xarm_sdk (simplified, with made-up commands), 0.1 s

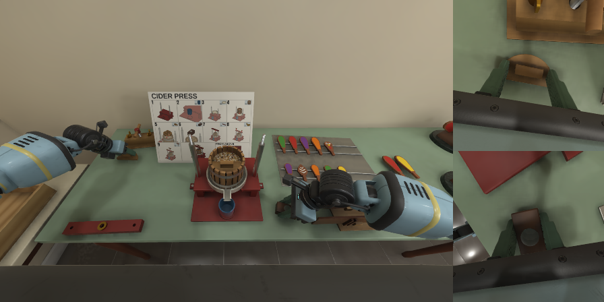R 379 -198 18, 11 35 -93, 95 -30 0, 35. L 630 459 31, 45 -2 -89, -3 -100 1, 58. Base. Head 0 48. Camera 174 0 550, 67 0 -74, 0 -100 0
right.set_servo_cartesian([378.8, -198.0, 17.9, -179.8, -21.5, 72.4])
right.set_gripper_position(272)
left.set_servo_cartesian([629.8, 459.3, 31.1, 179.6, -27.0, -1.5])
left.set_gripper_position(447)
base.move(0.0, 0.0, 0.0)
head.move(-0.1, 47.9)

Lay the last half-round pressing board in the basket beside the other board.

right.set_servo_cartesian([378.8, -198.0, 18.0, -179.8, -21.5, 72.4])
right.set_gripper_position(195)
left.set_servo_cartesian([630.6, 458.7, 28.3, 179.6, -27.1, -1.5])
base.move(0.0, 0.1, 0.0)
